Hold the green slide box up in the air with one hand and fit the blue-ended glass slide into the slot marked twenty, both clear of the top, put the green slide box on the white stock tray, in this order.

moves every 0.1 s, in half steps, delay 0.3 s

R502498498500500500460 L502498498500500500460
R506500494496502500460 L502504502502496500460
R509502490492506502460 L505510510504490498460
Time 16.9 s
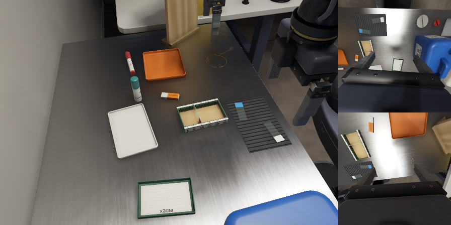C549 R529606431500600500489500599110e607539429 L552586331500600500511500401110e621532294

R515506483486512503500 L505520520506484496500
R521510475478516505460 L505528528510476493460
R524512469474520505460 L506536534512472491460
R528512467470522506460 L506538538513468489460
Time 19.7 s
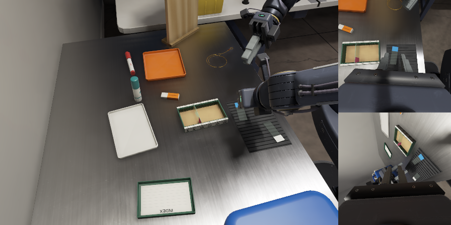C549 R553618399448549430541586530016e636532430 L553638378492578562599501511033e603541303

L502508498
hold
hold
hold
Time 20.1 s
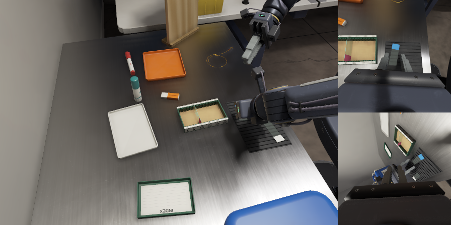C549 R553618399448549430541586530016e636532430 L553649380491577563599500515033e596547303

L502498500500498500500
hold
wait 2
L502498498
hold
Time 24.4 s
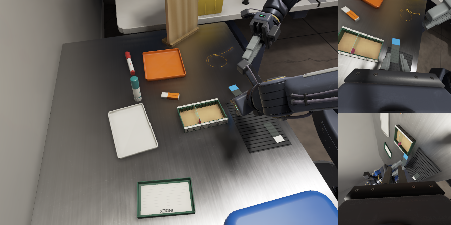C549 R553618399448549430541586530016e636532430 L549636380493572569588472538024e601543303

R485528475 L494488502507484486500
R491518484 L496492500504490492500
R496508492500500500500
L502496500
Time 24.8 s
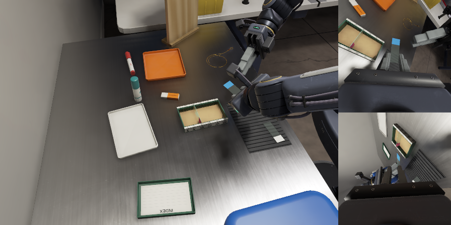C549 R549625394448548430540587530016e627534433 L547633381493568573574455549024e601543303

R502498498 L502498498500500500500
L502498498
hold
hold
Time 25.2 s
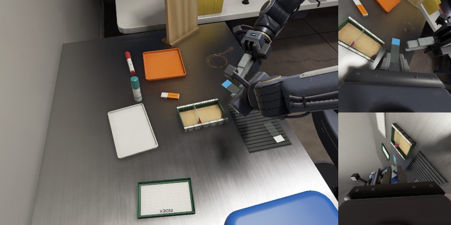C549 R547628392448548430540587530016e623535434 L546632381492567574570451552024e601543303

R498504494500500504500
R491508488498500506500
R489512483498502506500
R487512481498502508500
R489510483500500508500
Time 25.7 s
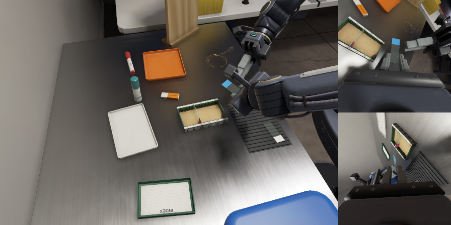C549 R547629391447547430539587530016e622536435 L546632381492567574570451552024e601543304

R491510486500500506500
hold
hold
hold
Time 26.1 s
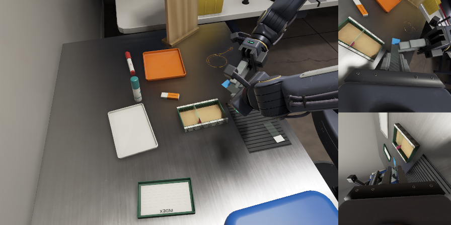C549 R544631387444544430534589529016e617538436 L546632381492567574570451552024e601543304

R502498498500502500484
hold
hold
hold
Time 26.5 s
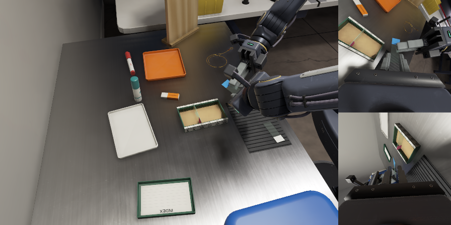C549 R543632387444543430534590528016e615539437 L546632381492567574570451552024e601543304

hold
hold
hold
hold
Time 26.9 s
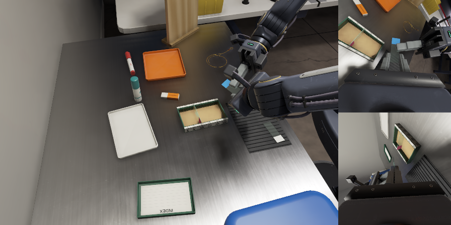C549 R543632387443543430534590528000e615539437 L547632381493567574570451552024e601543304

L502498498500500500513
hold
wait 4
L502494494
L503488486
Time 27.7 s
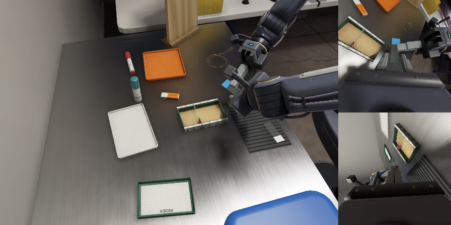C549 R543632387443543430534590528000e615539437 L546632381493567574570450552036e601543303

L503476472500500502500
L496464458498502504500
R504498500502498500500 L478466457494508508500
R504494500508496496500 L448484469491516516500
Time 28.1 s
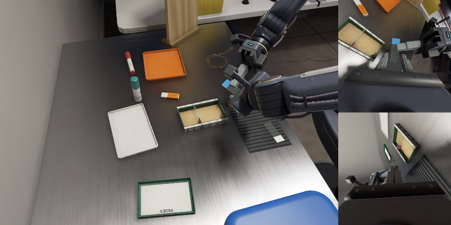C549 R543632387443543430534590528000e615539437 L547631380493567574570451552037e602542303

R506490502516496491500 L427502482487520523479
R508484504523494487500 L419512492485522527500
R510480507527494485500 L422514498485522527500
R510478509531494482500 L422516500487520527500
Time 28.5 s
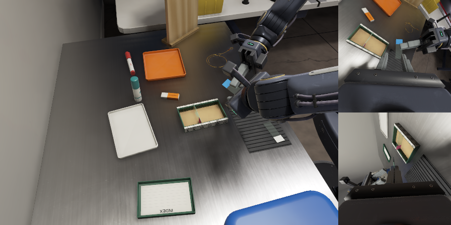C549 R544632387445546430535589531000e616538436 L541625372492569572576457549037e604541300

R510480509533492480500 L422520502487520525500
R513480511533492480500 L420524502487520527500
R513478511533494480500 L426538500487520525500
R513478511533494480500 L438552499489516521500
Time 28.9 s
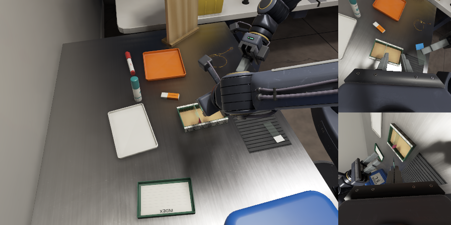C549 R545628388454564438542577548000e626534432 L523628372490575566590478539026e594549306

R513480511533492480500 L458560500493510514500
R513480513535492480500 L482556499
R513478513533492482500 L498540498
R513474513535492482500 L504522500
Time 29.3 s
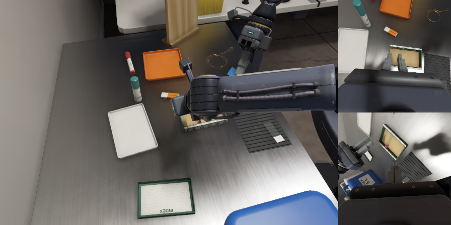C549 R547624391468583454549556567000e631532430 L508637372486578560596497526016e584561312

R513474513533494480500 L504508500
R513474511533494480500
R513476511531494482500
R510480509525494487500
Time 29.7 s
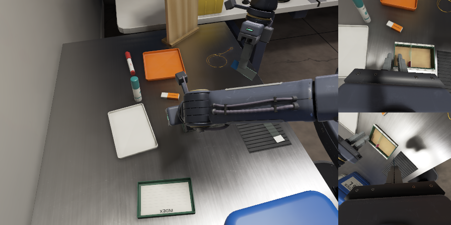C549 R550619394483595475550531581000e630532429 L505646372485579560597500524016e581566313

R508484506517496489500
R506490502510496493500
R504496502506498498500
hold
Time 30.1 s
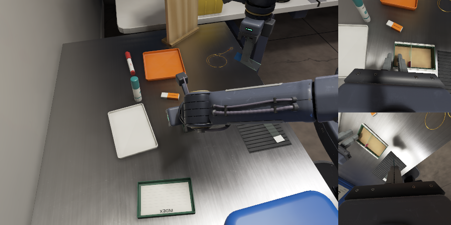C549 R552614396494600494549508587000e624532426 L505646372485579560597500525016e581566313

hold
L500506498
L500514498
L502522498
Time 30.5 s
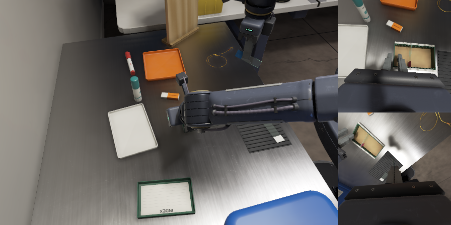C549 R552613397499600501548500588000e623532426 L505646372485579560597500525016e581566313

L502524498
L502522498
L500516498
L502510500
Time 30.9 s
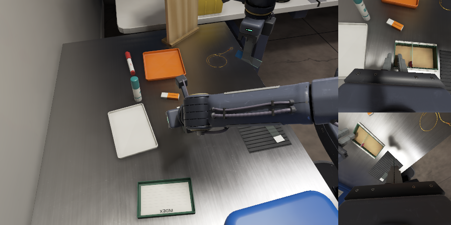C549 R552613397499600501548500588000e623532426 L505649372485579560597500525016e580568313

hold
hold
L502498498500502500484
hold
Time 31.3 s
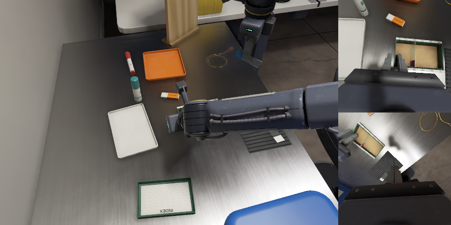C549 R552613397499600501548500588000e623532426 L505653372485579560597500525016e579570313

hold
hold
hold
hold
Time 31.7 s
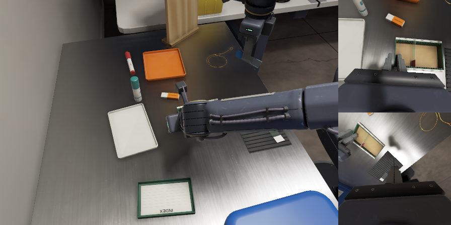C549 R552613397499600501548500588000e623532426 L505653372485579560597500524014e578570313

L502490500
L502478500
L502460500
L504446498500498500500
